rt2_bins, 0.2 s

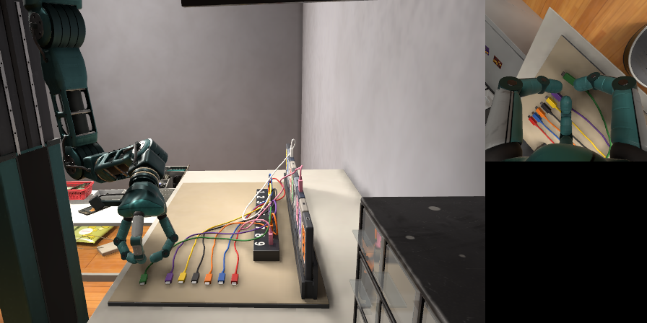R 402 -266 45, 13 -43 -89, -27 85 -45, 22, tips 0 -15 136, 19 11 137, -19 11 137. Base. Camera 759 -858 436, -23 93 -27, 97 24 -3

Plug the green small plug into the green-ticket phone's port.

0 129 124 124 128 126 131 207 128 126 129 128 128 128 128 128 128 128 128 128
